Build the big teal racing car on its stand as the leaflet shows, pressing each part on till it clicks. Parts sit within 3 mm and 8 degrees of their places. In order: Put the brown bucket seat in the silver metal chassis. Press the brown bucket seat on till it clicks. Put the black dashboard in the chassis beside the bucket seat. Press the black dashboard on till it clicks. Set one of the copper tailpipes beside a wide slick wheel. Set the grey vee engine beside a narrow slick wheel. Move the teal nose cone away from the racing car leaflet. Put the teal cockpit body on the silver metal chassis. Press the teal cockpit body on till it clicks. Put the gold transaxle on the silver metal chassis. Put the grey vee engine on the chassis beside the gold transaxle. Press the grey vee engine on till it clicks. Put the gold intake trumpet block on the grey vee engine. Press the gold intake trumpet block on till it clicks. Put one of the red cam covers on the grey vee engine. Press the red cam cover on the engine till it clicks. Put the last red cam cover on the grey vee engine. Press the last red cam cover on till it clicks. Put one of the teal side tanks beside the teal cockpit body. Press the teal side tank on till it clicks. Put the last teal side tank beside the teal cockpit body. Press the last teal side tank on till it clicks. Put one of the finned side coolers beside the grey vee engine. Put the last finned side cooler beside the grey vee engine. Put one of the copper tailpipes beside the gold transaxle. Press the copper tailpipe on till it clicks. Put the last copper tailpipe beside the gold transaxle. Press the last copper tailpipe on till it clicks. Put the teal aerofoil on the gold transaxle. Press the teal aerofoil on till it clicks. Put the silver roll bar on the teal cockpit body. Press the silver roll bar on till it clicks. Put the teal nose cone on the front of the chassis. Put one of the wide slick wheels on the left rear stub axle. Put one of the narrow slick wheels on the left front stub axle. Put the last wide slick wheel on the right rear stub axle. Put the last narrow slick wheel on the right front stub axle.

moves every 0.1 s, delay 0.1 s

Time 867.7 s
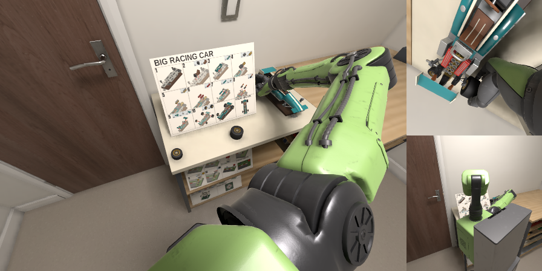C552 R570613429462509592503600492030t509517624i514578625m506545563r490543555e586544325 E462552

R503501500503501500500
R503501501
hold
hold
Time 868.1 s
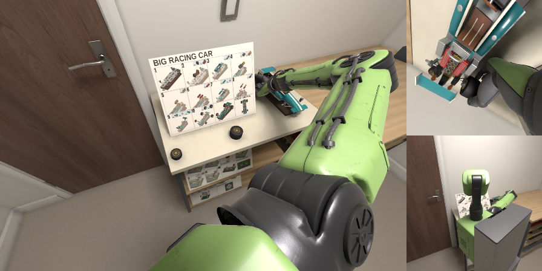C552 R569612429463506593502600494030t511517624i515578625m506545563r490543555e586545324 E462552

R501501500500500500500
hold
hold
hold
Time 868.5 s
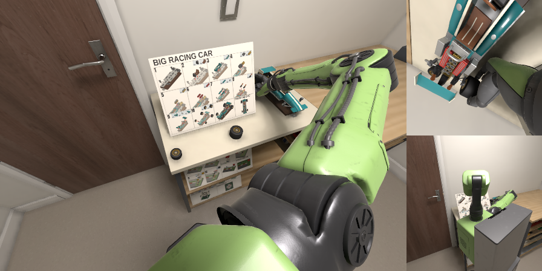C552 R569612429463506593502600494030t512517624i515578625m506545563r490543555e586545324 E462552

R500500500500500500500
hold
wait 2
R500500500500500500500
hold
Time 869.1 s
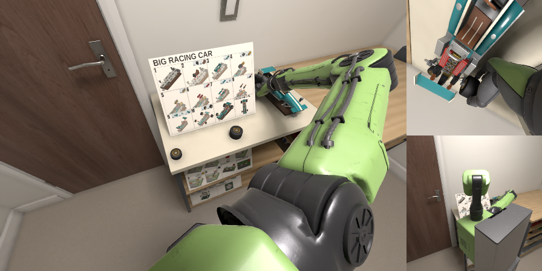C552 R569613429463507592502600493030t512517624i516578625m506545563r490543555e586544324 E462552

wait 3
Rt502525495i502473494
Rt500502500i500497500
Rt500499500i500502500
Rt500498500i500503500
Rt500498499i501504500
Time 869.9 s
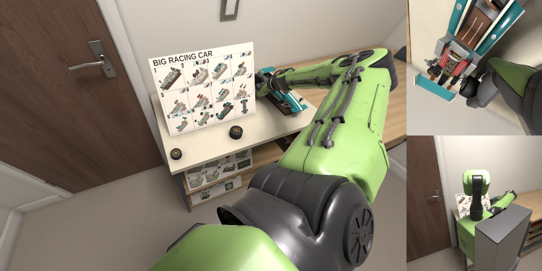C552 R569613429463507593502600494034t513513624i515580625m506545563r490543555e586545324 E462552

R499500500t500492499i500507500m500499502r500499502
Rt502491499i500507500m500499506r500498506
R501500500t502494500i499503500r500498508
Rt502499501m500500506r500498506
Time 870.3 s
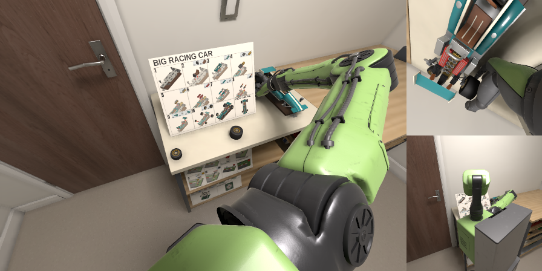C552 R569613429463507593502600494045t514505623i515587625m506544568r490541561e586544324 E462552

Rt501502501m500500506r500499505
hold
hold
R498500498503500500500t500501500m500500502r500500501
